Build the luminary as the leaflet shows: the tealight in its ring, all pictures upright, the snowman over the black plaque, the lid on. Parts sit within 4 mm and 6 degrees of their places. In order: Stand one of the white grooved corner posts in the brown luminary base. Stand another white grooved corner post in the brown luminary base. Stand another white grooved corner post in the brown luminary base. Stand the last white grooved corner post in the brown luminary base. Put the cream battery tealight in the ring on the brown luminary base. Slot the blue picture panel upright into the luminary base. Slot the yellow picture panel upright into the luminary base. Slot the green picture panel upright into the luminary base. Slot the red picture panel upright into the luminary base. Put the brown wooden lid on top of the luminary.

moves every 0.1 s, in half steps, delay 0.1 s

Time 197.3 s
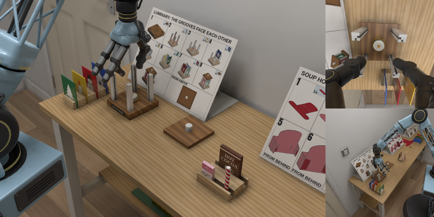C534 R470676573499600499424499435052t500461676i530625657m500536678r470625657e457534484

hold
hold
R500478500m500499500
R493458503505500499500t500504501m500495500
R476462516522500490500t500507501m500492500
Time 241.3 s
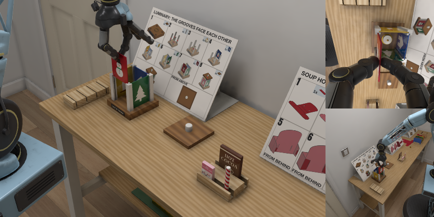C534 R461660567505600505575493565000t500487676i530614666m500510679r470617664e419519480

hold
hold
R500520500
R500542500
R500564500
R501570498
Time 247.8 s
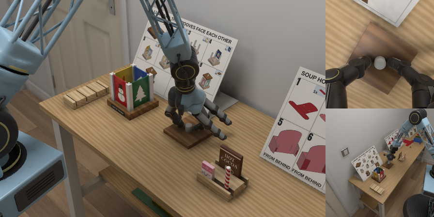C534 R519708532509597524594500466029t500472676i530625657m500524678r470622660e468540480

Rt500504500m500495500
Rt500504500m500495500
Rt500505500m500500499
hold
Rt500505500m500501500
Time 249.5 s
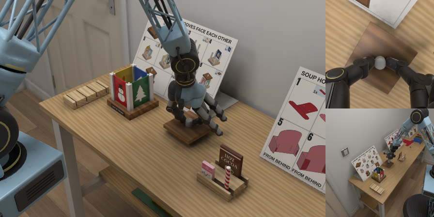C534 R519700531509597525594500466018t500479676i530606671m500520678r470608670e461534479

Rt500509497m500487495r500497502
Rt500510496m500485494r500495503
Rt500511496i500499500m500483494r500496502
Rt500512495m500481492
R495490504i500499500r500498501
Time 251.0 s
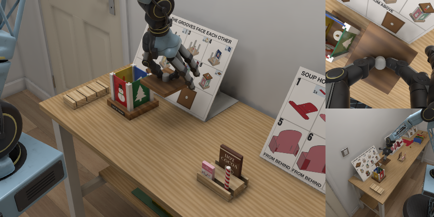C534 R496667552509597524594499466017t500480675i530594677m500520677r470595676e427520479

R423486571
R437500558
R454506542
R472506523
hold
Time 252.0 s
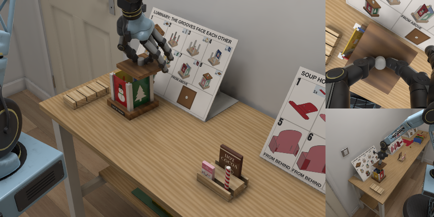C534 R479665567509597523594499467017t500480675i530594677m500520677r470595676e420520483

R492504505
R476510516
R464516525
R457520530
R461524526503500499500
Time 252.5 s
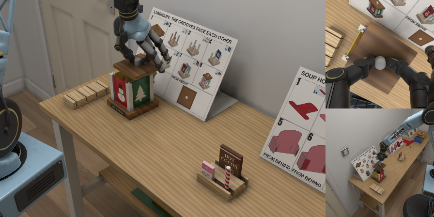C534 R476667570509597523594499467017t500480675i530594677m500520677r470595676e419521485

R472530520
R484532511
R494528506
R497522501
R501514498
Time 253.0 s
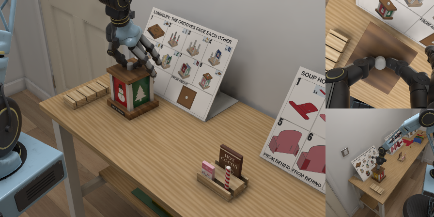C534 R469675574509597524594499467017t500480675i530594677m500520677r470595676e419524491

R501512498
R500514500
R498512499
hold
hold
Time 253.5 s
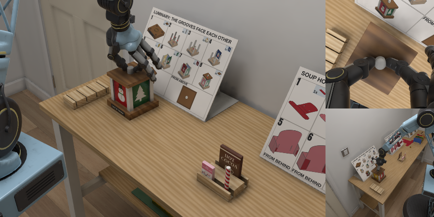C534 R469677574509597524594500467017t500480675i530594677m500520678r470595676e420525493

hold
hold
R500506500t500506498m500490497
Rt500501500m500499500
Rt500499500m500501500
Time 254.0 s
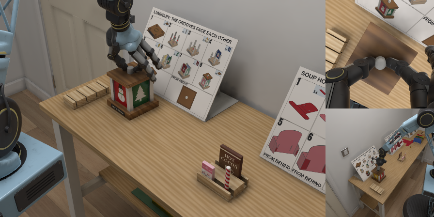C534 R469677574509597525594500467017t500480675i530594677m500521678r470595676e420525493

R500504500
R501502498t500498500m500500499
Rt500498500
R500500500t500493500i500502499m500504500r500502499
R500496500t500487501i500516492m500509500r500515492
R498478499t500482501i500517491m500512501r500517491
R497454493501500498500t500485501i500516490m500512501r500516490
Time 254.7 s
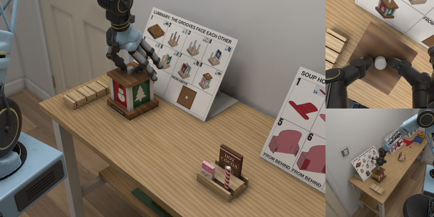C534 R469676574509597524594500467038t500468675i530607671m500530678r470606670e419524492

R488430474507500497500t500488500i500512491m500511500r500515489
R478416454511500493500t500490500i500513490m500511500r500513490
R471414439516500489500t500490500i500510492m500511500
R468420437518500490500t500490500i500506495m500510500r500505496
R468428437518502490500
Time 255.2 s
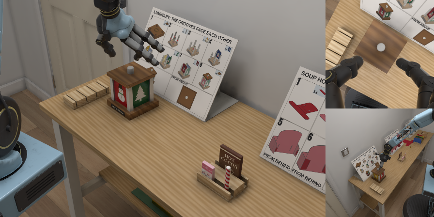C534 R464657564515593534594497466071t500452676i530623658m500547678r470623658e409513467

R470428440515502490500t500495500
R472436446513500489500i500501499
R478452459511500493500
R488474474507500497500
R494490490
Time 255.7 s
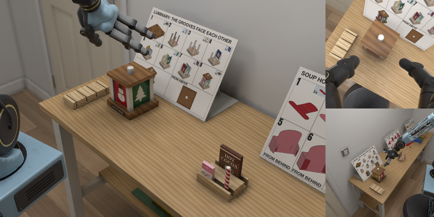C534 R458643552522587545594494465079t500448676i530625657m500550678r470624657e403509441

R498498499
hold
hold
hold
hold
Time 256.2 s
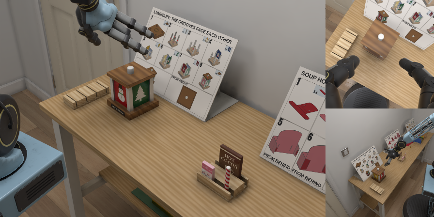C534 R458643552522587545594494465079t500448676i530625657m500550678r470624657e403509440

hold
hold
hold
hold
hold
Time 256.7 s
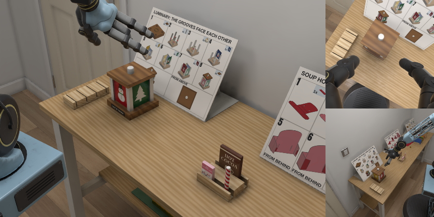C534 R458643552522587545594494465079t500448676i530625657m500550678r470624657e403509440

done
